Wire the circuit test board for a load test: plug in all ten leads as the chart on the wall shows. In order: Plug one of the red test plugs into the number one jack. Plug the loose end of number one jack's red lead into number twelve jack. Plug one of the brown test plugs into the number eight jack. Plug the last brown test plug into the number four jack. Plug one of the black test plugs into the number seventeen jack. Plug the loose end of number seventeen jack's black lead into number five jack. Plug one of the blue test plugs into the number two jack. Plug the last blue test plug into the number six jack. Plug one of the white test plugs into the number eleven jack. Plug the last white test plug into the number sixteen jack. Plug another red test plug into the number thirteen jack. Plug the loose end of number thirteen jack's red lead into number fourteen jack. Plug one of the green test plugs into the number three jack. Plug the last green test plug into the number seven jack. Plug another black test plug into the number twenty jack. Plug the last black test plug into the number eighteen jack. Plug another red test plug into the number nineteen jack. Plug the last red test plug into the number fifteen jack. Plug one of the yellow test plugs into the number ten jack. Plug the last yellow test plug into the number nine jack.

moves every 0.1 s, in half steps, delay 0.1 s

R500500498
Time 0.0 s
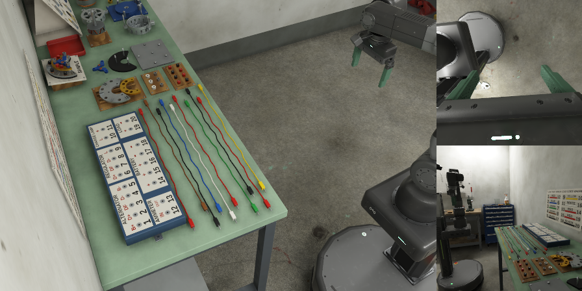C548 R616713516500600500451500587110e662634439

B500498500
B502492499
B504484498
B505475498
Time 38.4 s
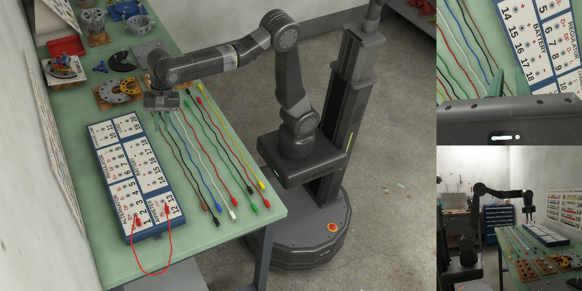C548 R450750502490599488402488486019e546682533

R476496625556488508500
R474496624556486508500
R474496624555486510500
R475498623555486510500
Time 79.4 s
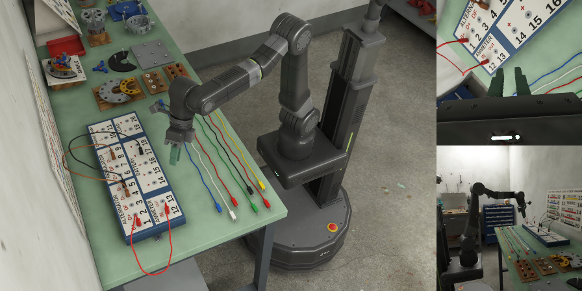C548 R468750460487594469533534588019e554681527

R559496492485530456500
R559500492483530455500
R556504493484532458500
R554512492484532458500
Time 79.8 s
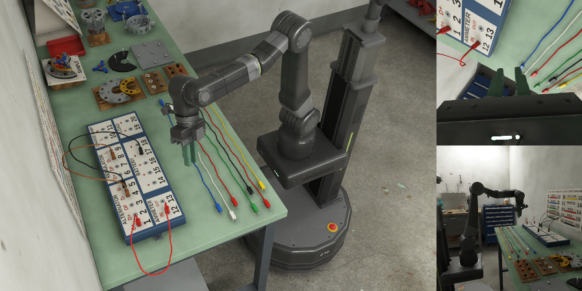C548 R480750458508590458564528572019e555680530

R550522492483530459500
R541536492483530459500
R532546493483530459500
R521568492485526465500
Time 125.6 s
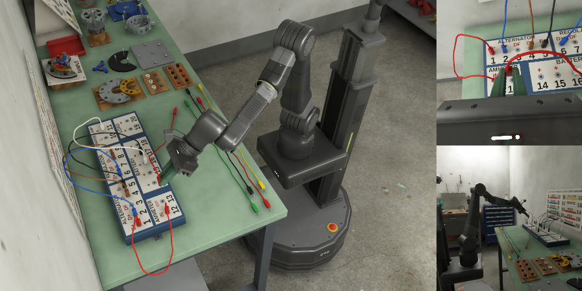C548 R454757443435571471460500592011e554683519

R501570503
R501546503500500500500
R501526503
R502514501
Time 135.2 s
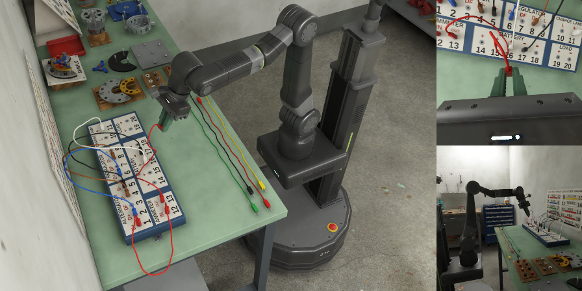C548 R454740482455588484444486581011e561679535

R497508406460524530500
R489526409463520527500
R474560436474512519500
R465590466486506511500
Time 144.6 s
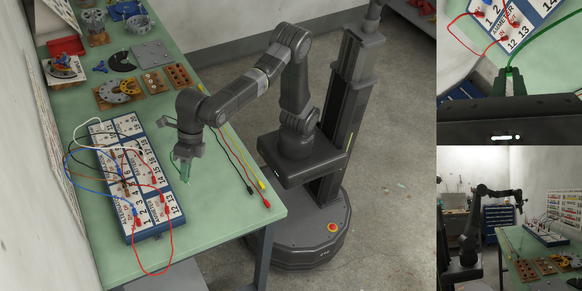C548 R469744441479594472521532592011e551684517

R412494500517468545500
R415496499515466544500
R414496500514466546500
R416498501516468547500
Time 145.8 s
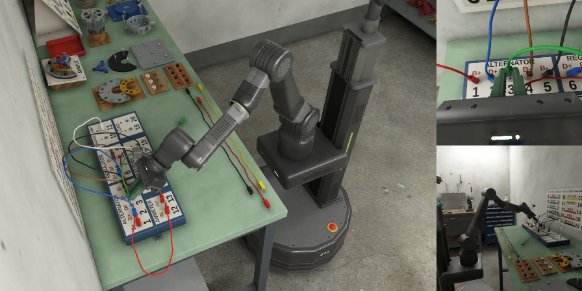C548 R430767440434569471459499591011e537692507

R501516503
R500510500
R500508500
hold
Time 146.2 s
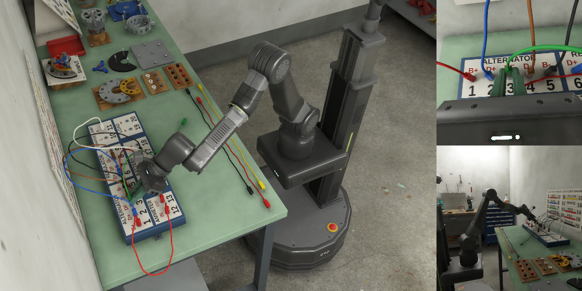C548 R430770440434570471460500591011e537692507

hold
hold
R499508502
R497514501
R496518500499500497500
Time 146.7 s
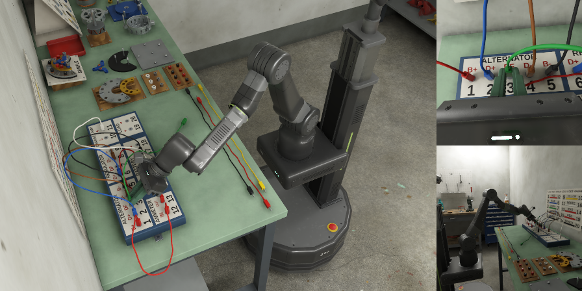C548 R430772440434570471459500591011e536693506

R496518500
R494524499501500498500
R495528498
R494524499
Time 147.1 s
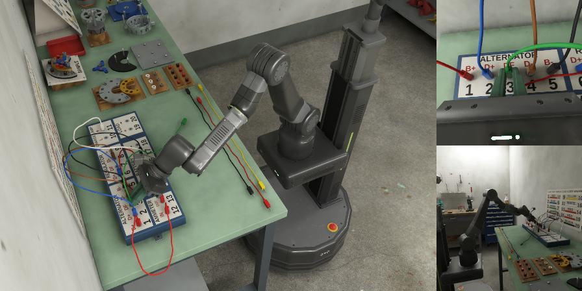C548 R430773440435570471459500591011e535693506

hold
hold
R497510501
R499502502500500500510
R499500502499500502508
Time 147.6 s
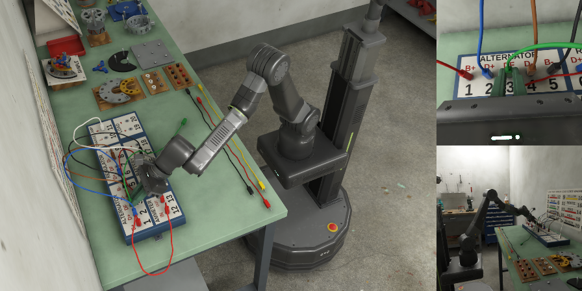C548 R430773440435570471459500591011e536693506

hold
hold
R503494503
R524468511
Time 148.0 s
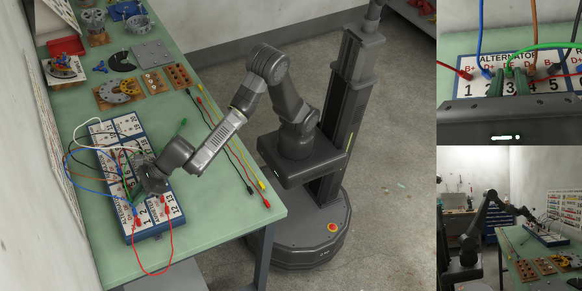C548 R430773440434570471459500591019e536693506

R545442523500500500500
R561424539503498497500
R565422554509496489500
R557434572521490479500
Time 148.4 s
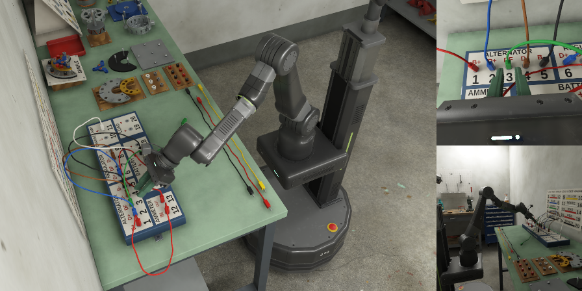C548 R440761446436571471458499591019e548685517

R547452585532484468500
R536472594539480463500
R528484598540478461500
R520492601538478460500
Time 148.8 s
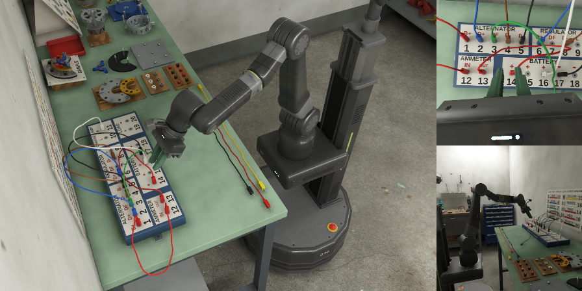C548 R450752465457589484446489583019e551682524

R517494602538480460500
R517496602540480461500
R517496602542480462500
R517496602540480461500
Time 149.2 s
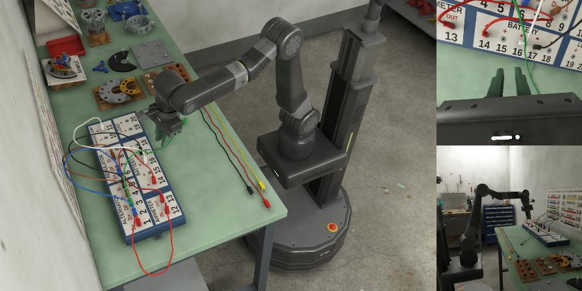C548 R454750487486599507429485569019e544684523

R515496601539480463500
R516500600539478463500
R517508598540478461500
R514530590542480462500
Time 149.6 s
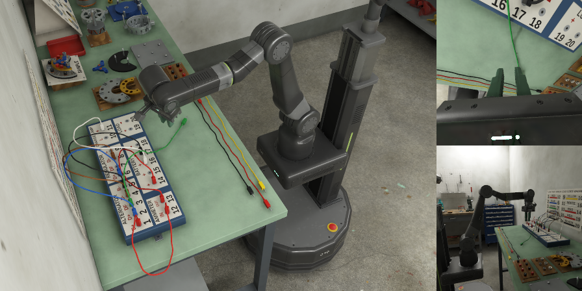C548 R457750508509594534416489553019e536688522

R511554577539480463500
R509580557530484472500
R508596536521490483500
R505586518510496492500
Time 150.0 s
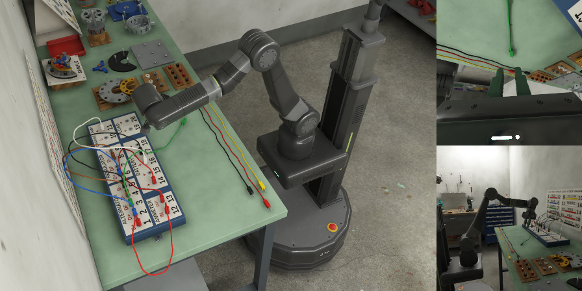C548 R459764523524578558408499540019e527693519

R503564508
R503532503500500500500
R502508501
R502500501
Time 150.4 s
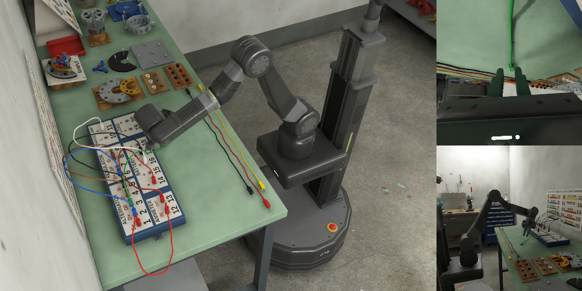C548 R460775525525575560408500539019e524695517

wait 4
R503498499
hold
hold
hold
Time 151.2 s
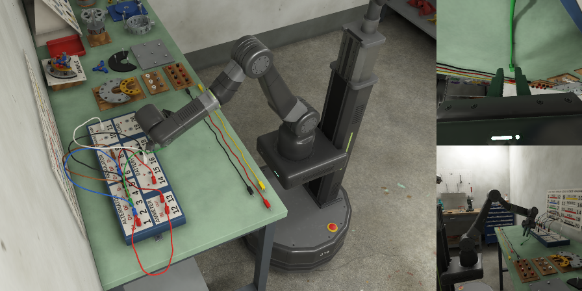C548 R460775524525576560408500539019e524694517

R511504529503500499500
R522510558505500498500
R527516572508498497500
R525524566509498495500
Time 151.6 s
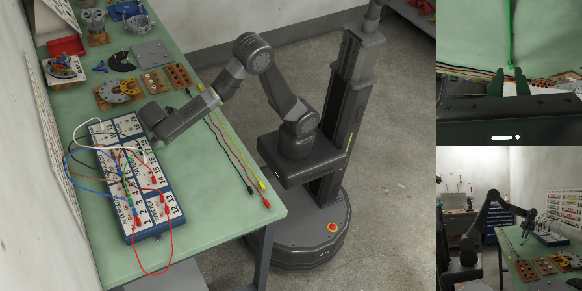C548 R464778535526573563408500538019e526692521

R517530545
R508532521503500499500
R504522506502500501500
R504510502
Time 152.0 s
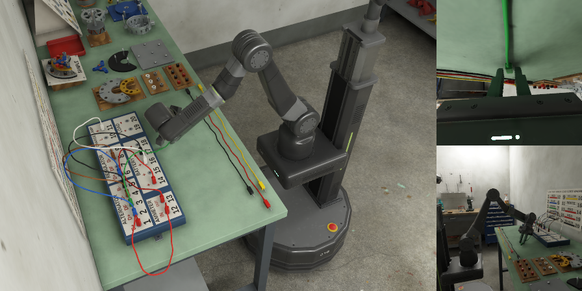C548 R466784541527571565408500538019e524693522

hold
hold
R500500500500500500481
hold
hold
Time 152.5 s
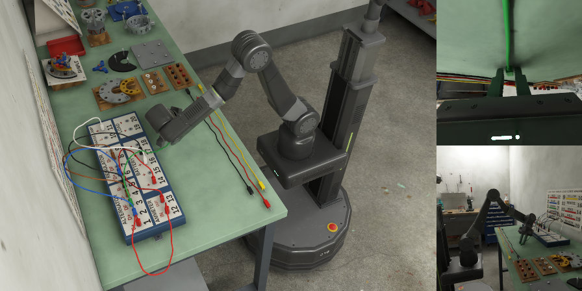C548 R466785541527571565407500538017e524693522

hold
hold
hold
R499464497
R494426493499500502500
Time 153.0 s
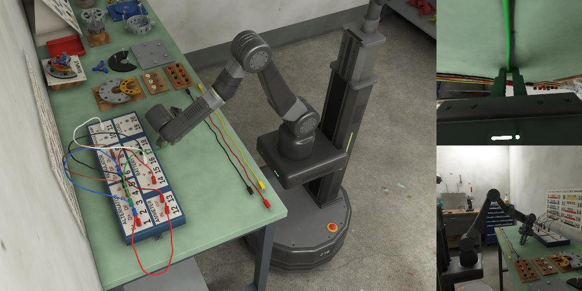C548 R465782541527571566407500538011e525693522

R482404481491504509500
R468398470484510517500
R456398462473514525500
R449402457465518533500
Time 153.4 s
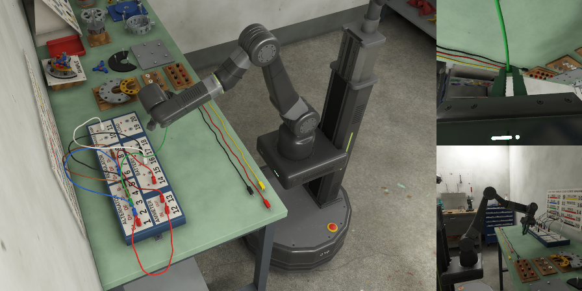C548 R458760534521581554410494544011e531689526

R445404451461520537500
R439408446460520539500
R434414441459520541500
R431422440459520543500
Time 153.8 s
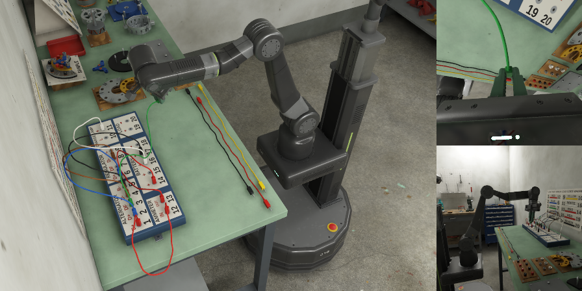C548 R445740522501597526422485561011e534687528

R430428437457522542500
R430432437458522540500
R431436435458520540500
R431436435457520542500
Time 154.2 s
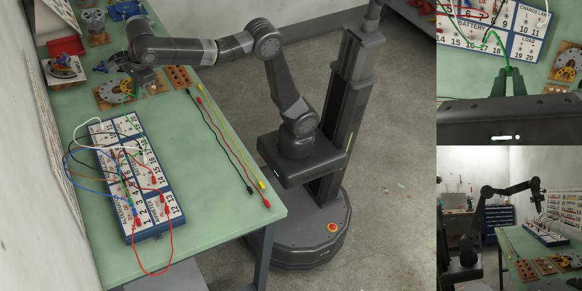C548 R429725508473596496438486577011e533687529

R432436436456522544500
R432440436459522543500
R433442434463520538500
R435452431467516533500
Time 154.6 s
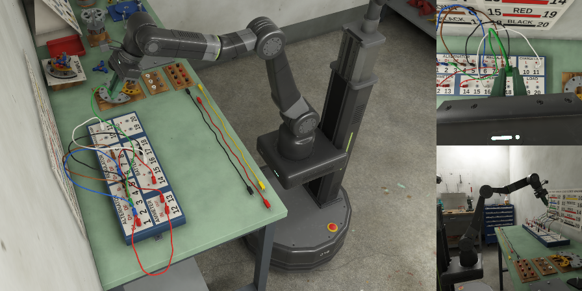C548 R414711494444579476454495589011e534687529

R448496430477510522500
R467544432488504512500
R497584453
R523606478
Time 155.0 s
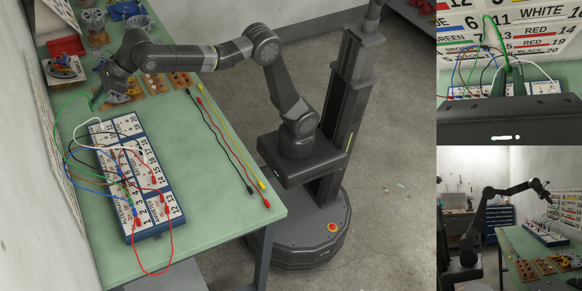C548 R406718481435570470459500591011e533688525

R532614493
R528618495
R521622497
R515620500
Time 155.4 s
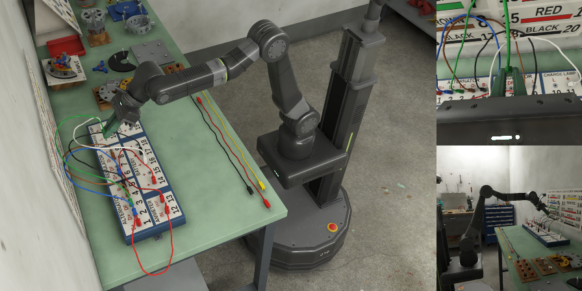C548 R412744479434569470459500591011e537686525

R510610502
R506596501
R504572502
R504546502
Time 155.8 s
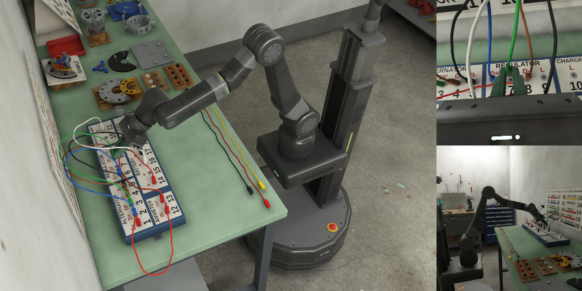C548 R413765479434569470459500591011e533689523

R504526502
R502512501
R500508500
R499508502501502498500
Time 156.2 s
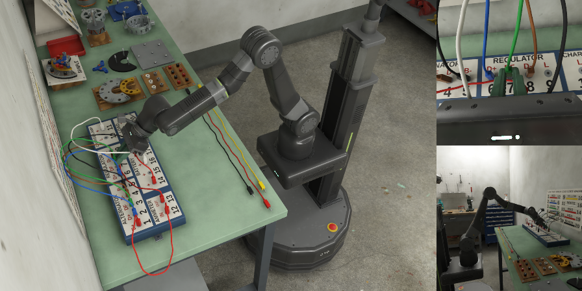C548 R413770479435570470459500591011e531690522

hold
R502502501500500500500
hold
hold
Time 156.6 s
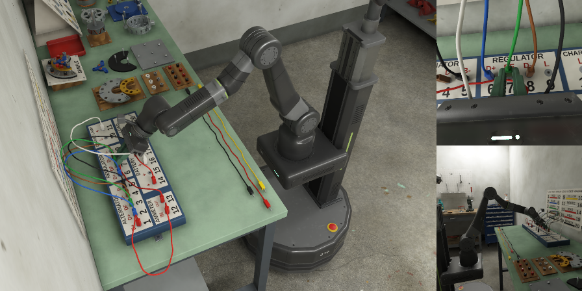C548 R413770479435570471459500591011e531690522

R500508500
R500516500
R500520500
R498520499501500498500
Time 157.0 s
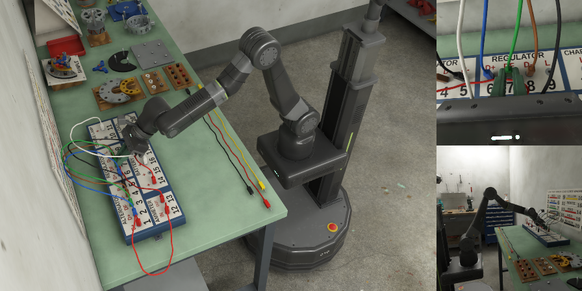C548 R413772479435570471459500591011e530690521

R496524498
R496528500
R496522500
hold
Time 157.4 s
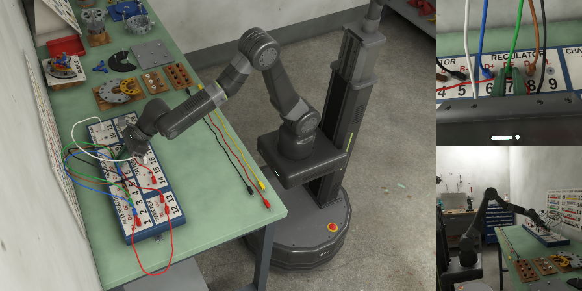C548 R413773479435570471459500591011e529691521

hold
hold
R500510500
R502502501500500500510
R502498501499500502508
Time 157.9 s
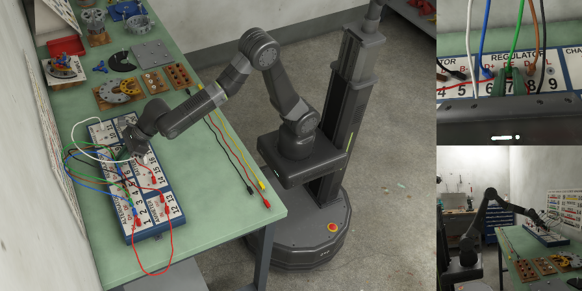C548 R413773479435570471459500591011e530690521

hold
hold
hold
hold
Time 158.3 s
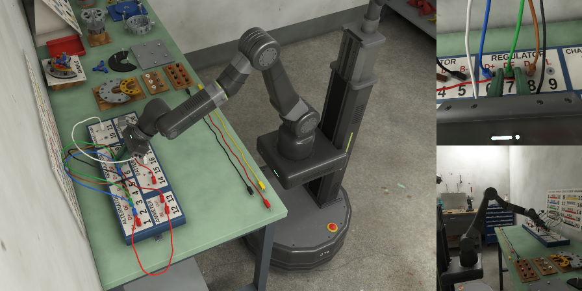C548 R413773479435570471459500591019e530690521

R505494504
R523472513
R545446523502500501500
R563424535505496498500
R572420548511490494500
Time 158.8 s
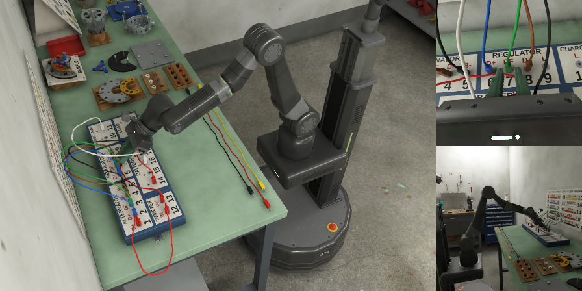C548 R420765483435570471459499591019e540685527

R571434561526480492500
R564454571539472487500
R554474575542468484500
R548484577545466483500
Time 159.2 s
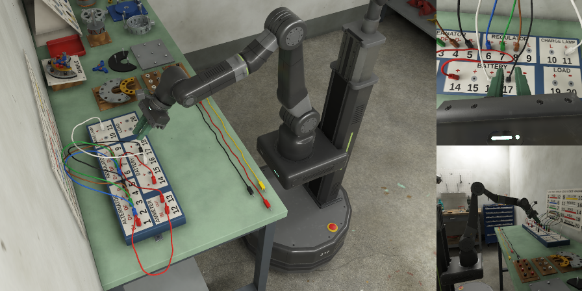C548 R434752496444580477444484581019e553680535

R545492580545466483500
R544494582545466483500
R542496581545468483500
R540496580547468484500
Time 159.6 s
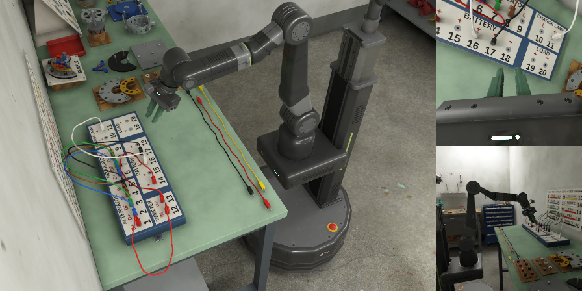C548 R444751514459591494423469556019e557679538

R540500580547466484500
R543504579545466483500
R541508578545466483500
R540510576547466484500
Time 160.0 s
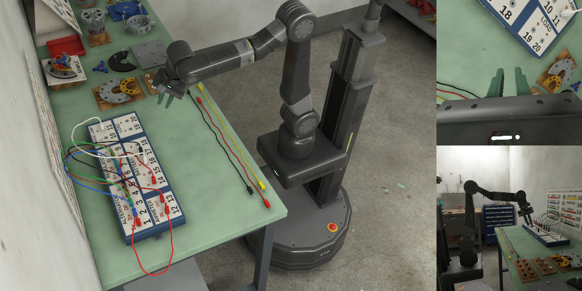C548 R453751531469594516409466523019e560678540

R538516575547468484500
R539520573545468483500
R539524573544466485500
R540526571544466485500
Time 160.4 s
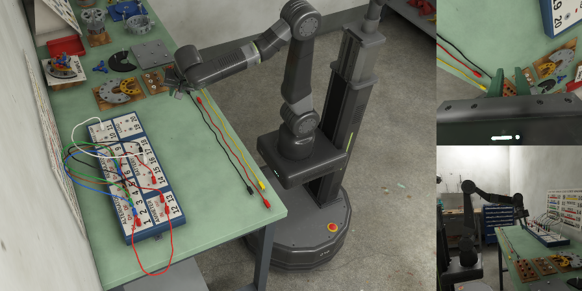C548 R461755547473588540404475488019e564678542

R540528571544468485500
R539534573543470487500
R538548575534476489500
R535562573522482490500
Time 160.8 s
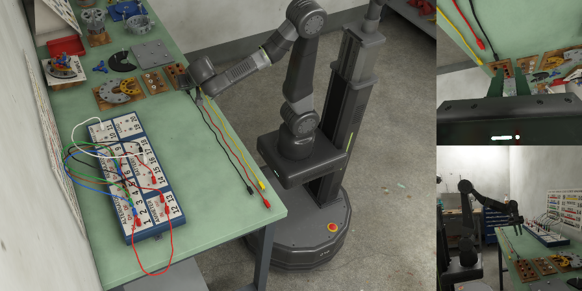C548 R470762563469574559409494460019e568677544

R520562553511492496500
R506554529504498500500
R499532511
hold
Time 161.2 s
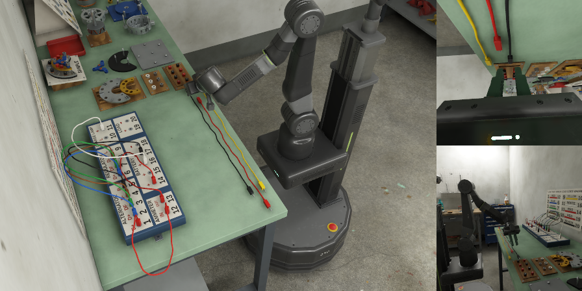C548 R474775573468571563411500454019e563678544

R503500499
hold
R499500502
R487506518500498500500
